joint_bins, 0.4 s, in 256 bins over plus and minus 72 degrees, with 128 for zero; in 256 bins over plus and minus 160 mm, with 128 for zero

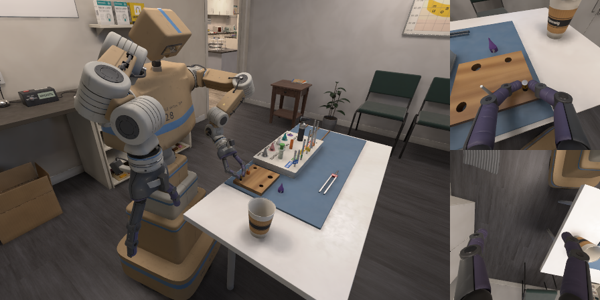R joints 138 14 124 67 65 57 100, 418 -527 251, 0 0 -100, 0 100 0, 126, tips 0 -74 146, 0 74 147. L joints 96 -3 -124 114 -47 -65 -102, 423 -15 49, 72 -39 -57, -47 -88 0, 9, tips 0 13 146, 0 -13 147. Torso joints 383. Base. Camera 692 -802 634, -35 80 -49, 91 41 2

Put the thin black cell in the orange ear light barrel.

128 128 128 128 128 128 128 255 128 128 128 128 128 128 128 128 128 128 128 128 128 0 128 121 125 128 138 123 128 128 128 128
